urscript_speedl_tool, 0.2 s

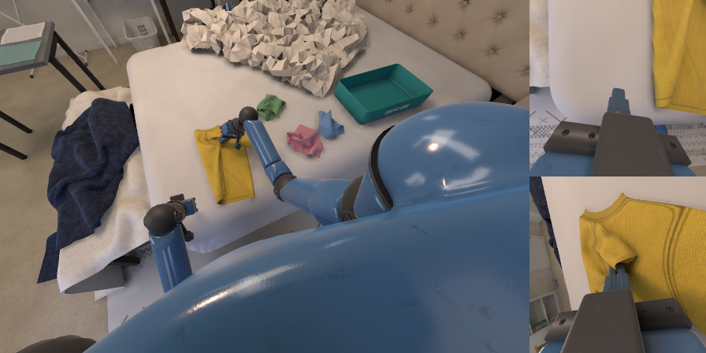R -204 664 557, -63 76 11, 74 56 38, 3. L -286 635 225, -13 87 48, 97 0 26, 0. Base. Camera 691, 0 88 48, 100 0 0

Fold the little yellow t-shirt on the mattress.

speedl(in_tool([-0.006, -0.040, -0.021, -0.15, 0.04, 0.00]), a=5) # right
rq_move(251) # right
speedl(in_tool([0.000, 0.000, 0.000, 0.00, 0.00, 0.00]), a=5) # left
rq_move(254) # left
set_base([0.000, 0.000, 0.00])
